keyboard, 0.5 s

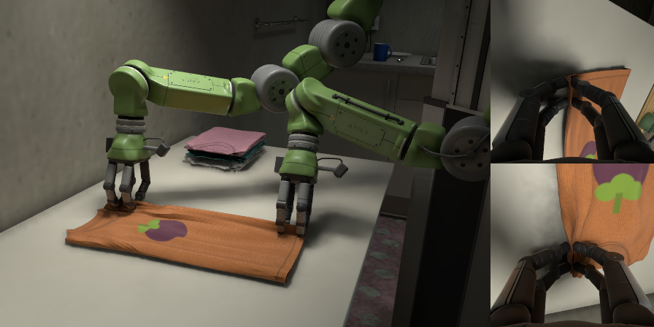R -242 406 900, -6 98 -20, -29 -21 -93, 1, tips 18 -9 144, 18 8 143, -18 8 144, -18 -8 143. L 97 404 794, -14 88 -45, -26 -47 -84, 0, tips 18 3 147, 18 -13 146, -18 -12 146, -18 5 147. Base. Camera 426, 1 33 94, 100 -2 0

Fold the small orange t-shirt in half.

R> r1 w1 x1 thumb 0 -7 4 index 0 7 6 middle 0 7 6 ring 0 -7 5 L> r1 w1 x1 thumb 0 8 6 index 0 -8 8 middle 0 -8 8 ring 0 8 9
